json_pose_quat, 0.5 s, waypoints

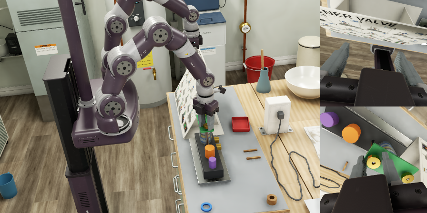R 421 -122 188, 0 0 -100, -67 75 0, 34. L 424 234 314, 0 0 -100, 0 -100 0, 94. Base. Camera 221 -1419 1131, 1 84 -54, 99 -7 -9
{"right": {"position": [0.421, -0.122, 0.188], "rotation": [0.000, -0.356, 0.934, 0.002], "gripper": 0.034}, "left": {"position": [0.424, 0.234, 0.314], "rotation": [0.001, -1.000, 0.000, -0.001], "gripper": 0.094}, "base": [0.000, 0.000, 0.000]}

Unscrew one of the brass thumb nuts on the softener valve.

{"right": {"position": [0.421, -0.123, 0.188], "rotation": [0.003, -0.536, 0.844, -0.001], "gripper": 0.022}, "left": {"position": [0.425, 0.234, 0.314], "rotation": [0.000, -1.000, 0.000, 0.000]}, "base": [0.001, 0.000, 0.000]}
